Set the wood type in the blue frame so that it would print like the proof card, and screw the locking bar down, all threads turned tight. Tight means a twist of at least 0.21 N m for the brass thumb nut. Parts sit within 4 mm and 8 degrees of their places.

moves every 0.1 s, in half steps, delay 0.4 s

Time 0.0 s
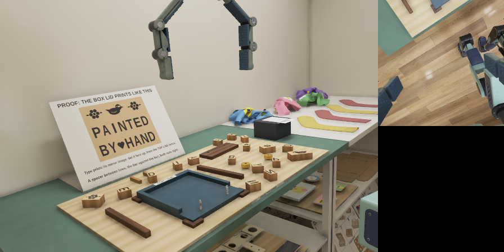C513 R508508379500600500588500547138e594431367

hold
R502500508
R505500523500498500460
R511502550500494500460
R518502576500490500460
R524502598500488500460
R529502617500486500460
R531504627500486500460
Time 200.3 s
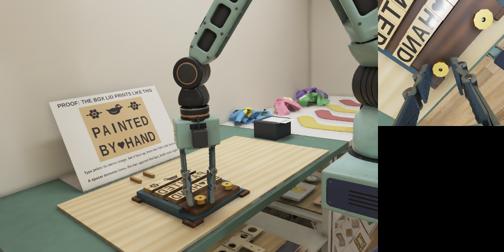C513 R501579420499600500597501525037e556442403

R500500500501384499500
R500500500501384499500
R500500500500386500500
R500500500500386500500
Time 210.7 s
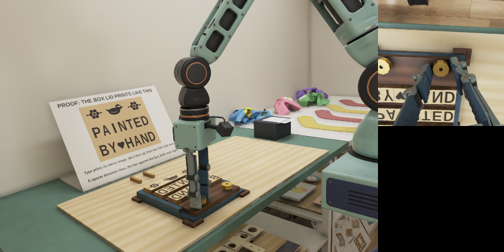C513 R501579420499600500453500412032e559444432

R500500500500508500500
R500500500500546500500
R500500500500588500500
R500500500500610500500
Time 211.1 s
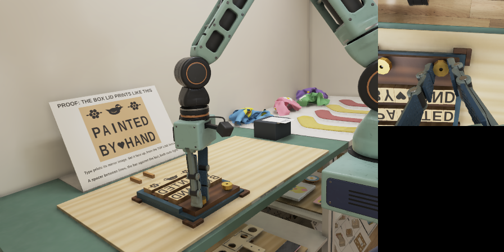C513 R501579420499600500453500412025e559444432

R500500500500614500500
R500500500499612501500
R500500500499612501500e497496466
R500500500499612501500
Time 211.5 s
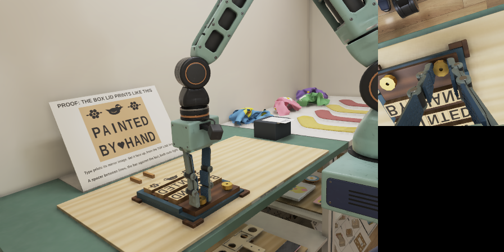C513 R501579420499600500413500450025e558443428

R500502500499612501500
R500502500499612501500
R500502500500612500500
R500502500500612500500
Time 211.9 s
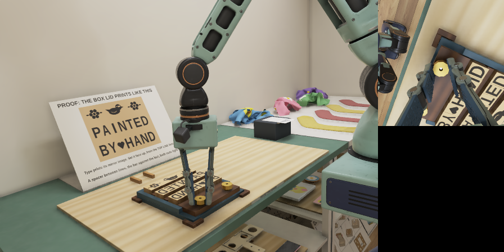C513 R501579420500600500405499532025e558442421

R501502501499612501500
R501502501499612501500
R501502501497614500500
R501502501497612500500
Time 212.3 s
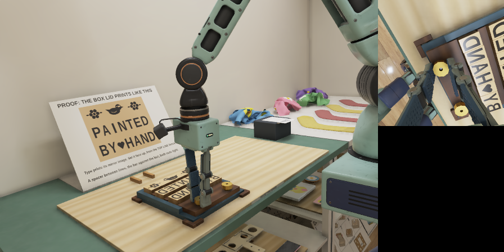C513 R501579420499600501452499588025e557442416

R501502501499612501500
R501502501500612500500
R501502501500612500500e494504466
R501502501499612501500
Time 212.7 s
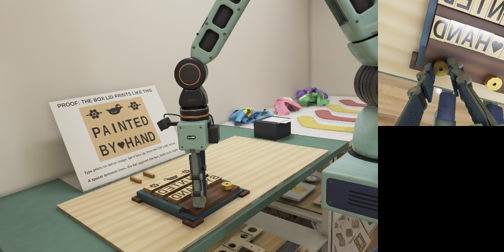C513 R500579420499600500543500590025e556442410

R501502501499614501500
R501502501499612501500
R501502501500612500500
R501502501500612500500
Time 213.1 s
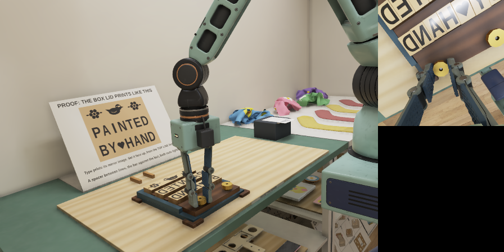C513 R500579420500600500593500537025e556443405

R501502501500610500500
R501502501500596500500
R501502501500580500500
R501502501500560500500
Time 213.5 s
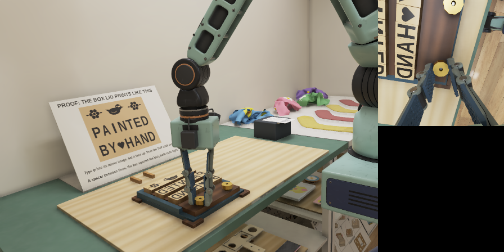C513 R500579420500600500584500446025e554444397

R501502501500542500500
R501502501500524500500
hold
hold
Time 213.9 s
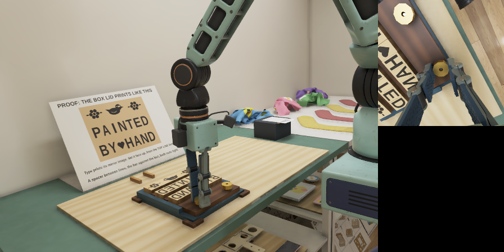C513 R500579420500600500542500409025e554445392

R501502501500502500511
hold
R501500501
hold
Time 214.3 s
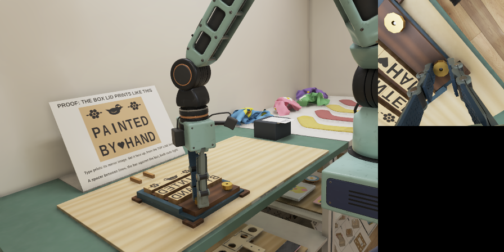C513 R500579420500600500528500404025e553446391

R500496500
R500478500
R499458501
R496442507
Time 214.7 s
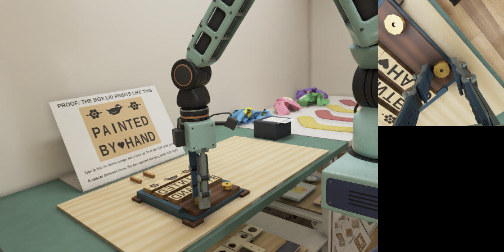C513 R501579421500600500528500404036e553446391

R489430517500500500540e534482503
R482422530500498500540e528486509
R476418544501498499540e517488517
R469406557501500499536e508492523
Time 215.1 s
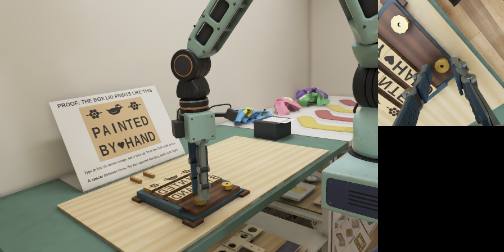C513 R501573421499600500528500404036e557444391

R465394564
R467400561
R472416551
R477440537
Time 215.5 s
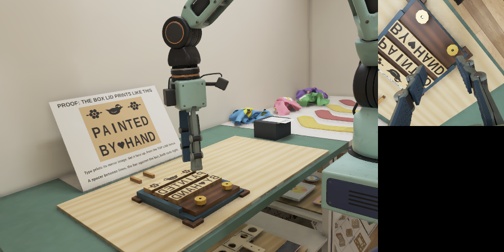C513 R496555428499600500528500404063e563440393

R486462523
R493482510
R499496504
hold
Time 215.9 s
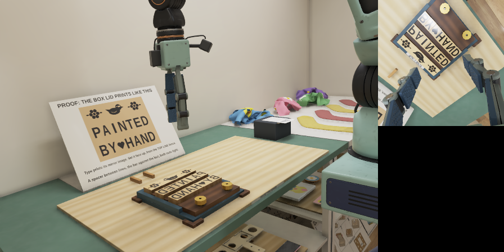C513 R489534441499600500528500404080e563439399

hold
hold
hold
hold
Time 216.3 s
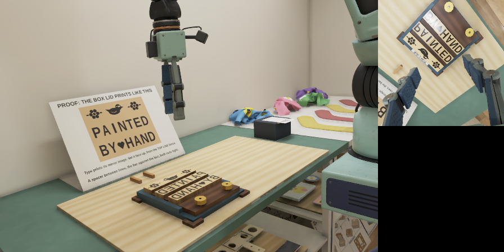C513 R489532442500600500528500404080e562440399

hold
hold
hold
hold
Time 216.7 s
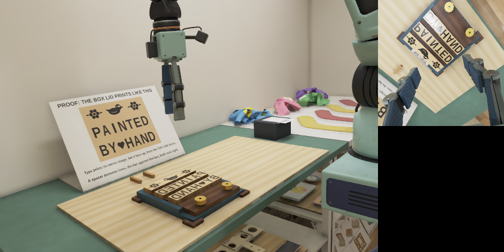C513 R489532442500600500528500404080e562440399

hold
hold
hold
hold
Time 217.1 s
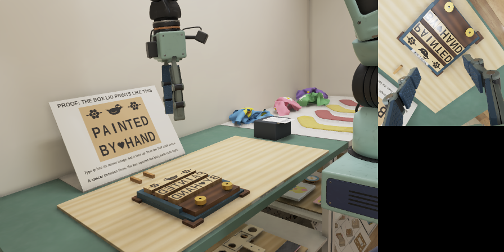C513 R489532442500600500528500404080e562440399

done
